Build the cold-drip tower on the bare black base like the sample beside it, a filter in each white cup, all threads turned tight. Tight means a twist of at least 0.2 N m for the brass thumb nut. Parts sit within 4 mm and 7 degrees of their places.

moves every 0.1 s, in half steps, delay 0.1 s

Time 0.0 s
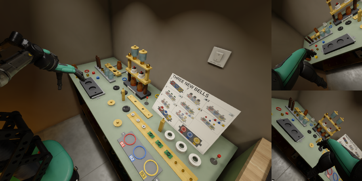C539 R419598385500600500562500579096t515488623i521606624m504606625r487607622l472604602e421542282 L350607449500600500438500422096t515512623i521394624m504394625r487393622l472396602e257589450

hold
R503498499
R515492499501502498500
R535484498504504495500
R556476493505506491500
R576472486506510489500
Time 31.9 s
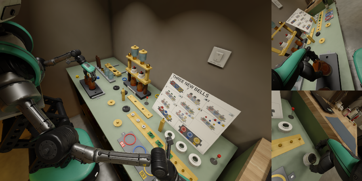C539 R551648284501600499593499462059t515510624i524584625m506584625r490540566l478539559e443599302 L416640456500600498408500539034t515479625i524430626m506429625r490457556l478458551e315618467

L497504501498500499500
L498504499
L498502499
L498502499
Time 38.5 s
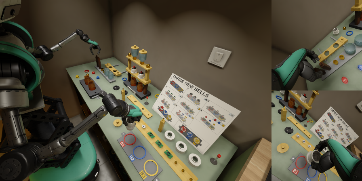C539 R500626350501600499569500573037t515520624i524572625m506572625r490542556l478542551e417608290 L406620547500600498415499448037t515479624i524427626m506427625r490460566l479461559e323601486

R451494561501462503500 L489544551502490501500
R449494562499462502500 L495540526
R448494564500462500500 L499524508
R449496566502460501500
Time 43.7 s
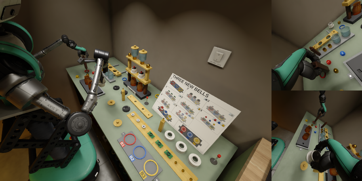C539 R450610417501600500463501593037t516520624i524572625m506572625r490543556l478542551e447607328 L385627518500600501420501440017t515471624i524440626m506438625r490458556l478458551e296610466

L523504400
L522514408
L520524420
L514530446
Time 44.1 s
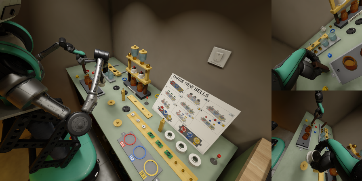C539 R450610417501600500463501593037t516520624i524572625m506572625r490543556l478542551e447607328 L389628497500600500420500440017t516471624i524440626m506438625r490458556l478458551e295613461

Rt499511498 L508528469
L503518486
hold
hold
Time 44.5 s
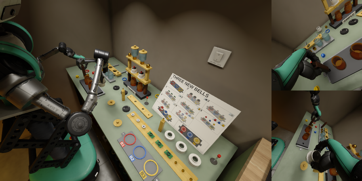C539 R450610417501600500463501593037t515520624i524572625m506572625r490543556l478542551e447607328 L391633489500600500420500440017t516471624i524440626m506438625r490458556l478458551e294615457

hold
Lt501488497m500504499r500499500
L500500500500496500500
L501502498498492499500
L501502498498492499500
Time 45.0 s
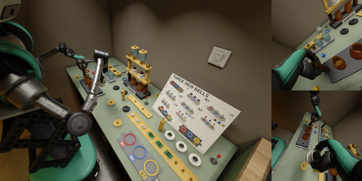C539 R450610417501600500463501593037t515520624i524572625m506572625r490543556l478542551e447607328 L391633489500600500421500439017t515471624i524440626m506438625r490457556l478458551e294615457

hold
L500500500
L500502500
L500506500
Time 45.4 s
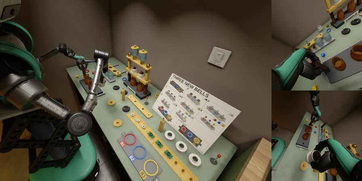C539 R450610417501600500463501593037t515520624i524572625m506572625r490543556l478542551e447607328 L391634489500600499423500436017t515471624i524440626m506438626r490457556l478458551e295616456

Rt502511498 L498510499
L498510499
L500510500
L500510500
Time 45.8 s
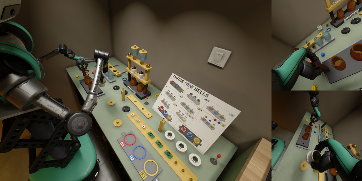C539 R450610417501600500463501593037t515520624i524572625m506572625r490543556l478542551e447607328 L391635489501600499423500436017t515471624i524440626m506438626r490457556l478458551e294616455

L500498500
hold
hold
hold
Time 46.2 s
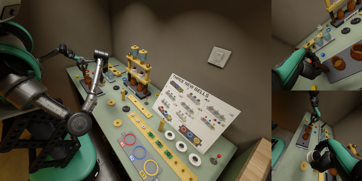C539 R450610417501600500463501593037t516520624i524572625m506572625r490543556l478542551e447607328 L391635489500600499423500436017t515471624i524440626m506438626r490457556l478458551e294616455

hold
hold
L500498500
L500496500500498500500
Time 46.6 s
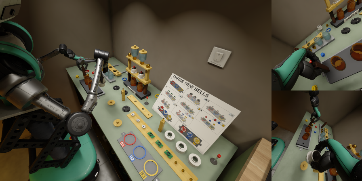C539 R450610417501600500463501593037t516520624i524572625m506572625r490543556l478542551e447607328 L391635489500600499423500436017t515471624i524440626m506438626r490457556l478458551e294616455

L501492498502496501500
L499494497504496501500
L499498497504496500500
L501500498503496499500
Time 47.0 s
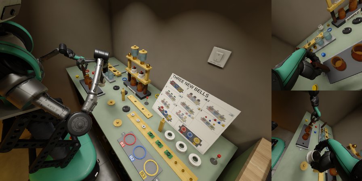C539 R450610417501600500463501593037t516520624i524572625m506572625r490543556l478542551e447607328 L391634489500600500425500434017t515471624i524440626m506438626r490457556l478458551e295616456

L500500500500498500500
L500504500
L500510500
L500512500
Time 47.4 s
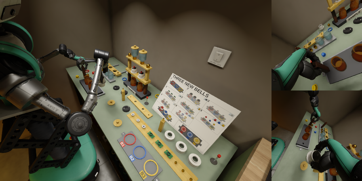C539 R450610417501600500463501593037t516520624i524572625m506572625r490543556l478542551e447607328 L391635489500600501426501433017t515471624i524440626m506438626r490457556l478458551e295616455

L498510499
L498510499
L500510500
L500510500
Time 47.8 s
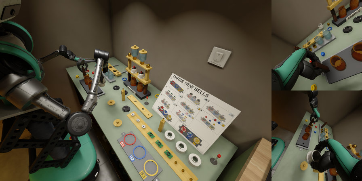C539 R450610417501600500463501593037t516520624i524572625m506572625r490543556l478542551e447607328 L391638489500600501426501433017t515471624i524440626m506438626r490457556l478458551e294616454

L500510500
Rt500511498i499495499
hold
hold
Lt502492499i499505499m500503499
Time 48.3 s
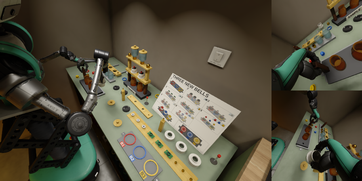C539 R450610417501600500463501593037t515520624i524572625m506572625r490543556l478542551e447607328 L391639489500600501426501433017t515471624i524440626m506438626r490457556l478458551e294616453

Lt500499500i500501500m500501500
Lt500501500i500499500m500499500
L500498500t500501500i500498500m500498500
L500484500t500502500i500498500m500497500
L500466500t500502500i500497500m500497500
L501448503t500507500i500491500m500493500r500501502l500501502
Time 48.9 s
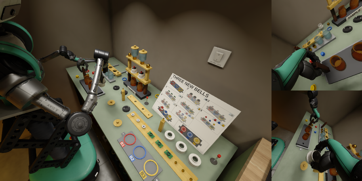C539 R450610417501600500463501593037t515520624i524572625m506572625r490543556l478542551e447607328 L391637489500600501426501433022t515474625i524437626m506435626r490457556l478458551e294616454

L503438510t500500499i500496500m500499500r500503504
L508440529t500504500i500493500m500495500r500502506l501502505
L517448551500502500500i500495500m500496500r500501504l500501503
L527462576500504500500i500495499r500500502l501502504
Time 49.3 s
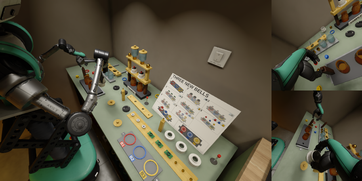C539 R450610417501600500463501593037t515520624i524572625m506572625r490543556l478542551e447607328 L393625493500600501425501433032t515477624i524430626m506431626r490460561l478460555e299616460

L535476593r500500502l501502503
L546490599498504499500l501501503
L553500597r500500502
L553508597501504498500r500500502
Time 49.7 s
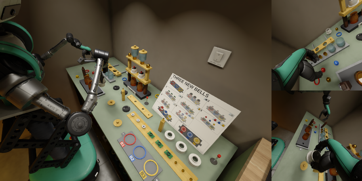C539 R450610417502600500463501593037t515520624i524572625m506572625r490543556l478542551e447607328 L401621512500600500423500436038t514479625i524426625m507427626r490460563l479461558e309613472

L550512598501504498500r500500502l500500501
L536514602501504498500r500500502
L523514603
L506516596503502499500
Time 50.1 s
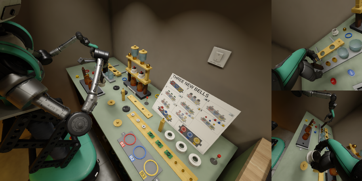C539 R450610417501600500463501593037t515520624i524572625m506572625r490543556l478542551e447607328 L410623533500600499422499438038t514480625i524426625m507427626r490460566l479461559e322608480

L497522582
L494530555503502499500
L498532529
L498522510
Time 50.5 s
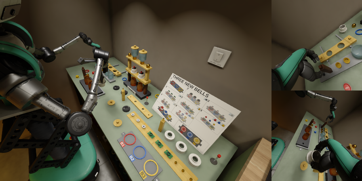C539 R450610418501600500463501593037t515520624i524572625m506572625r490543556l478542551e447607328 L410628548501600499421500439038t514480625i524426625m507427626r490460566l479461559e328604484

hold
hold
L500500500
L500504500
L501516498
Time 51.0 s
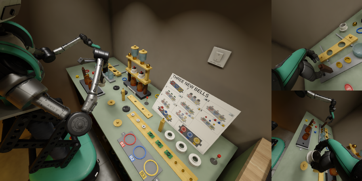C539 R450610417501600500463501593037t515520624i524572625m506572625r490543556l478542551e447607328 L410629549501600500421501439038t514480625i524426625m507427626r490460566l479461559e328604484

L501528498499500502500t501496499i500502500m500504499
L501536498t501494499i500504500m500506499
L500538496
L500536496t500497500i500504500m500505500
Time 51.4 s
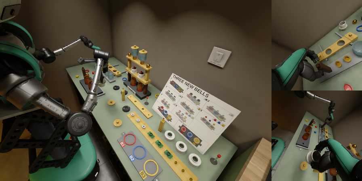C539 R450610417501600500463501593037t515520624i524572625m506572625r490543556l478542551e447607328 L410635549500600500421500439032t515477624i524428625m507430625r490460566l479461559e328605483

L501532498t500498500i500504500m500504500
L501518498t500498500i500504500m500504500
L501506498t500497500i500504500m500505500
Li500504500m500504500
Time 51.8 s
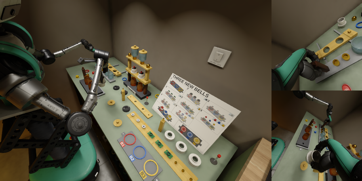C539 R450610417501600500463501593037t515520624i524572625m506572625r490543556l478542551e447607328 L411641548500600500421500439024t515473624i524433625m506436625r490460566l479461559e327607481

Lt500497500i500504500m500502500
Lt500502500i500504500m500499500
Li500504500
Lt500498500i499500500m500502500
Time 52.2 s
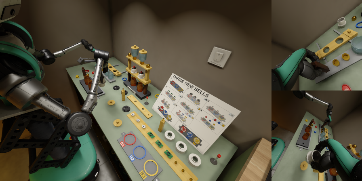C539 R450610417501600500463501593037t515520624i524572625m506572625r490543556l478542551e447607328 L411641548500600500421500439020t515473624i524437625m507438625r490460566l479461559e327607481

Lt501491499i499500500m500504499r500500499l500499499
Lt501486497i499502499m499506498r500500497l501500497
Li499505499
L498498499t500488497i499507498m499507497r500500497l501499497
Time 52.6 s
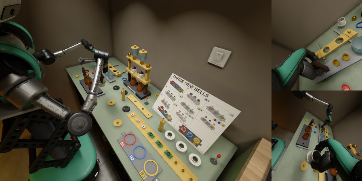C539 R450610417501600500463501593037t515520624i524572625m506572625r490543556l478542551e447607328 L411641548500600500421500439018t516471624i523437626m507438626r490460565l479461558e327607481

L498484499t500489497r500500497l501500497
L501464498
L504444491r500500497l500500498
L504432478
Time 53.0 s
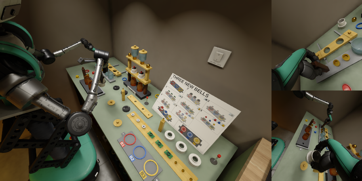C539 R450610418501600500463501593037t515520624i524572625m506572625r490543556l478542551e447607328 L411638548500600500421500439017t515471624i523438625m506439625r490460561l480461555e327606482

L510430452i500506498r500499497l500499498
L514438428
L520454409
L524466398r499499498l500499499
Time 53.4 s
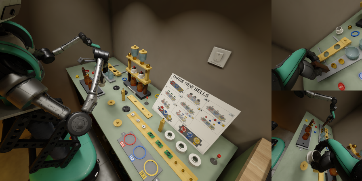C539 R450610418501600500463501593037t515520624i524572625m506572625r490543556l478542551e447607328 L412624539500600500421500439017t515471624i524438625m506439625r491459558l479460553e326606482

L528476393
L532480394
L536486394r500499499l500499499
Rt499511498i500495500 L542488396
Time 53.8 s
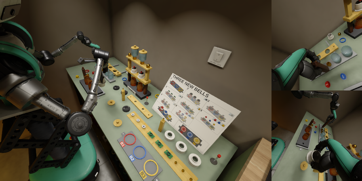C539 R450610417501600500463501593037t515520624i524572625m506572625r490543556l478542551e447607328 L418618517500600500421500439017t515471624i524438625m506439625r490458557l479459552e327609479

L547490398
L549494399
L549496399
L547498398
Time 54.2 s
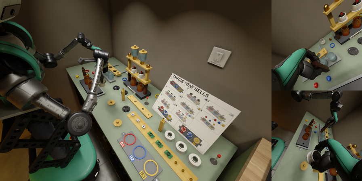C539 R450610417501600500463501593037t514520624i524572626m506572625r490543556l478542551e447607328 L427616495500600500421500439017t515471624i524438625m506439625r490458556l478458551e335613475

L537500396
L526504392
L507508391
Rt502511498 L487510393
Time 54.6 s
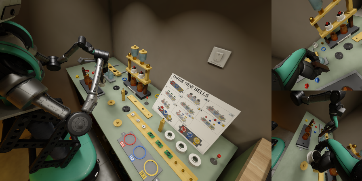C539 R450610417501600500463501593037t514520624i524572626m506572625r490543556l478542551e447607328 L435617473500600500421500439017t515471624i524438625m506439625r490458556l478458551e345615469

L469520396
L459530405
L462544426
L471556446
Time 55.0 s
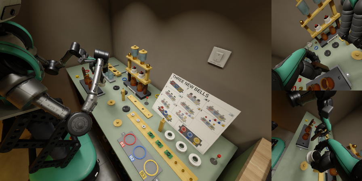C539 R450610417501600500463501593037t515520624i524572626m506572625r490543556l478542551e447607328 L430621451500600500421500439017t515471624i524438625m506439625r490458556l478458551e344620461

L484556468
L492546486
L497528497
hold
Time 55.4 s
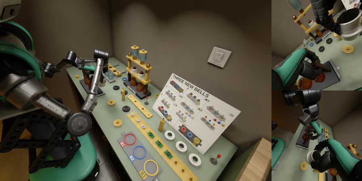C539 R450610417501600500463501593037t515520624i524572626m506572625r490543556l478542551e447607328 L426632443500600500421500439017t515471624i524438625m506439625r490458556l478458551e336624458

hold
hold
L500500500500502500500
L501500498501506503500
L499502497
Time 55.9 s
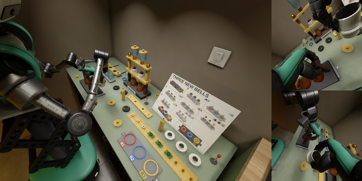C539 R450610417501600500463501593037t515520624i524572626m506572625r490543556l478542551e447607328 L426633443500600500421500439017t515471624i524438625m506439625r490458556l478458551e335624458

hold
L500502500
L500504500
L500508500
